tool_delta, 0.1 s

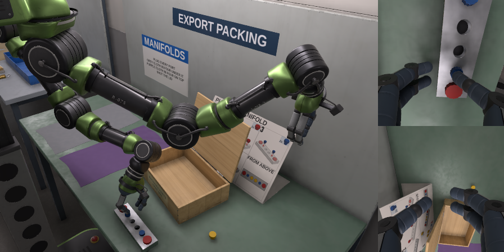R 316 465 683, 0 100 0, -69 0 -72, 26, tips 0 -22 146, 12 21 147, -12 20 146. L -196 828 743, -3 100 -2, -79 -4 -62, 28, tips 0 25 144, 12 -20 146, -12 -21 146. Base. Camera 871, 0 54 84, 100 -1 0

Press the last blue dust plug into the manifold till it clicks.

R502499501500500500499t500501500i500500500m500500500 L499503500504500499495t500496503i500500500m500499500 B500500500
